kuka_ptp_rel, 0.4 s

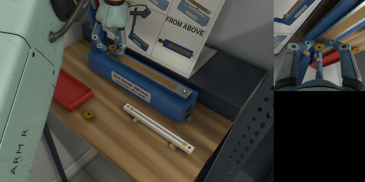R joints -6 41 59 3 69 -169, 623 86 103, 3 7 -100, -99 10 -2, 31, tips 0 -24 147, 21 12 146, -20 12 146. Torso joints 239. Base. Camera 48 -141 517, 70 17 -70, 28 -96 4

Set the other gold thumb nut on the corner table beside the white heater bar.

PTP_REL {A1 0.08, A2 0.06, A3 -0.33, A4 0.23, A5 0.40, A6 18.10}
GRIP(32.0)
